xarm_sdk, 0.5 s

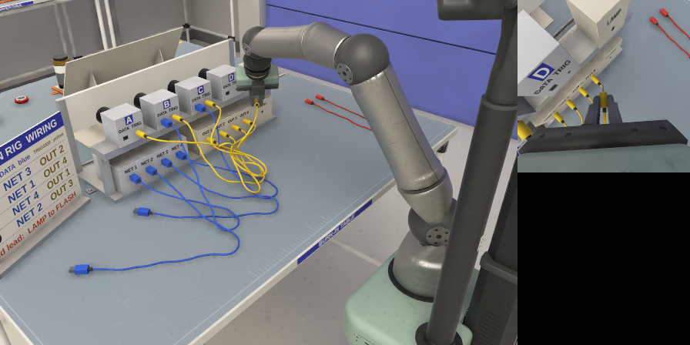R 633 -75 151, 33 -29 -90, -66 -75 0, 13. Base. Camera -270 861 752, 58 -60 -54, -73 -68 -2
arm.set_servo_cartesian([632.8, -74.6, 151.0, 179.8, -26.1, -41.5])
arm.set_gripper_position(97)
base.move(0.0, 0.0, 0.0)

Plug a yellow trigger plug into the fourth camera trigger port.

arm.set_servo_cartesian([643.0, -74.5, 163.2, 180.1, -26.1, -20.3])
arm.set_gripper_position(0)
